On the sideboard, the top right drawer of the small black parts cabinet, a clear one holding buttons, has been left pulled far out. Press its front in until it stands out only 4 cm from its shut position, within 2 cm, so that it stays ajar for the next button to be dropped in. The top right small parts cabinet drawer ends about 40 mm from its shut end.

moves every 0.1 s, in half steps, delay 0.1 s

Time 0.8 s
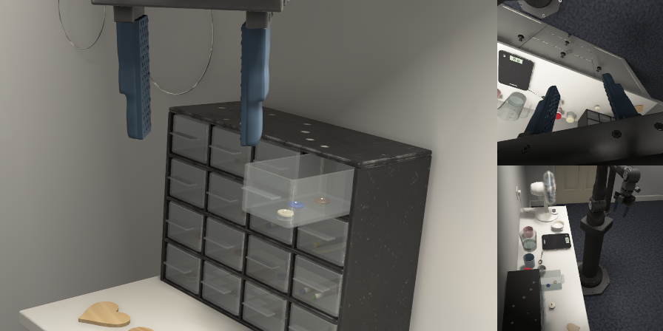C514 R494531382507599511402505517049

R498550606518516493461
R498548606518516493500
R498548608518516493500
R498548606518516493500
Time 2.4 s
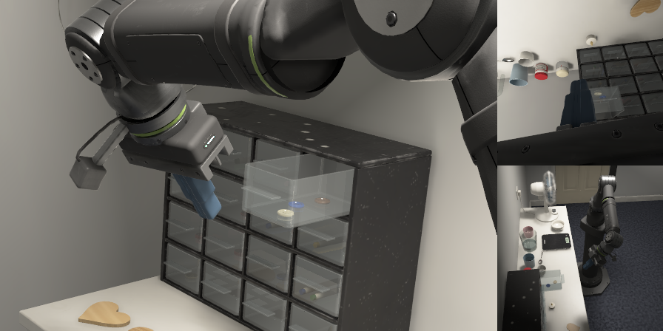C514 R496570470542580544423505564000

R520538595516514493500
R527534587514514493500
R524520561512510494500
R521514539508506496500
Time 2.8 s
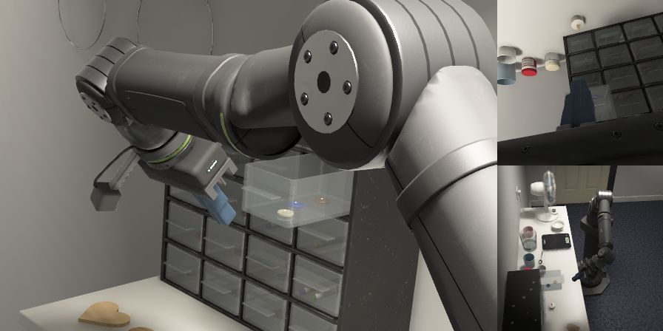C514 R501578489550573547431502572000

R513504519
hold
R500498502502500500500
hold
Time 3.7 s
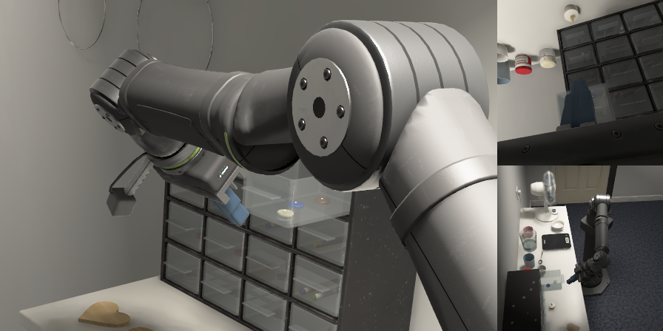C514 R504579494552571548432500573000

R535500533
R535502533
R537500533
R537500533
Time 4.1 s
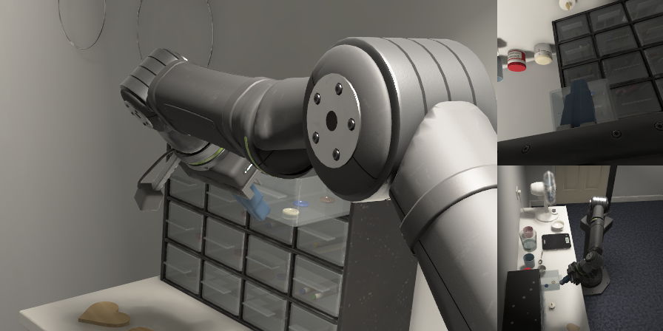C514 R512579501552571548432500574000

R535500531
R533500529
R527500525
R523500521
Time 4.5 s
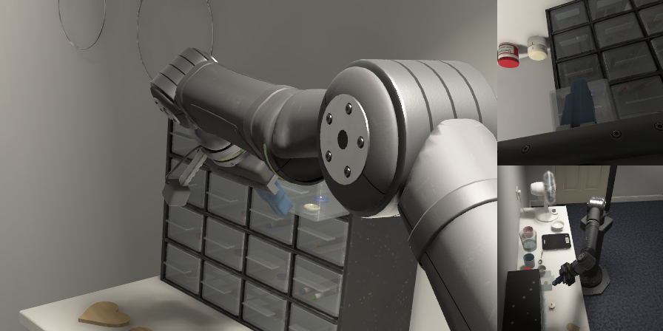C514 R519579508552571548432500574000

R513500515
R510500510
hold
hold
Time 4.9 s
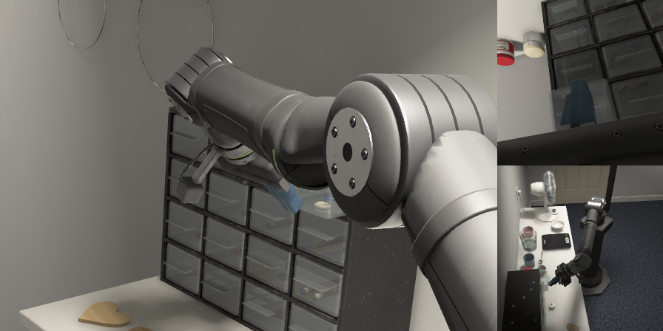C514 R522579511552571548432500574000

R500500500
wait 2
R496500496
R488500488500500500540
R473496475500500500540
R457490460500500500540
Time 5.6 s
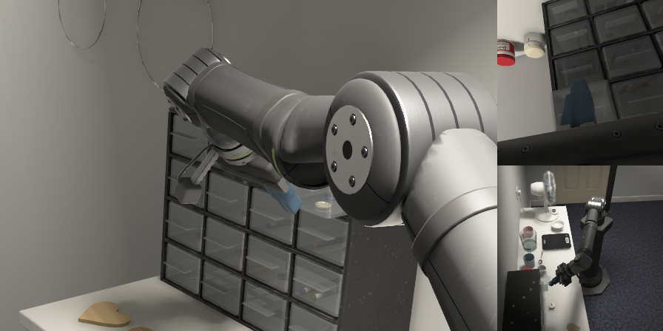C514 R521579510552571548432500573000

R446484452500500500540
R446478450500500500540
R446472452498500500540
R450464454500500500540
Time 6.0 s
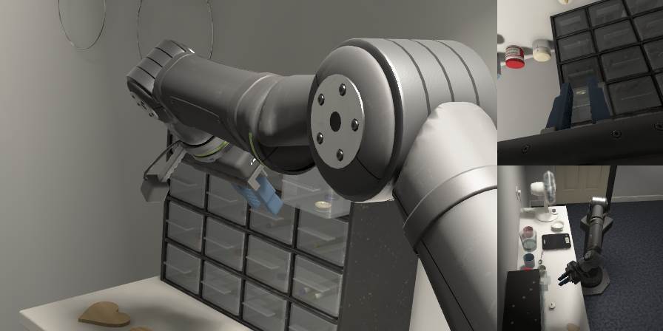C514 R511576500552570548432500573033

R459468464500500500540
R473474475500500500538
R488490490
hold
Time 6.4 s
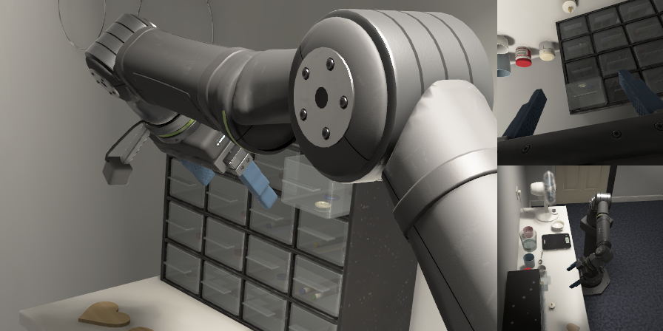C514 R502570493552571548432500573110

R500500500
hold
R500500500
hold
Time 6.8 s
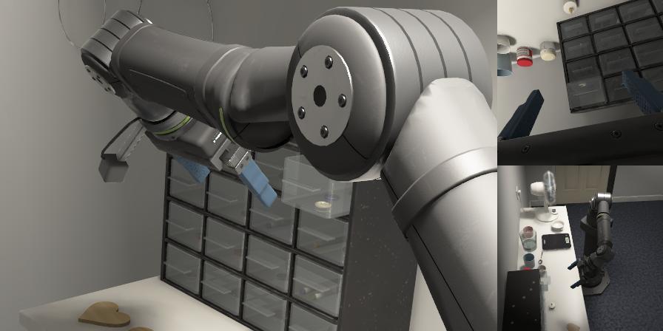C514 R502569492552571548432500573110

hold
hold
hold
hold
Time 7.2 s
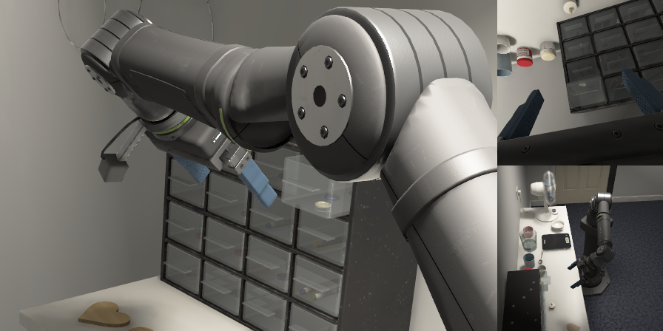C514 R502569492552571548432500573110

hold
hold
hold
hold
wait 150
done
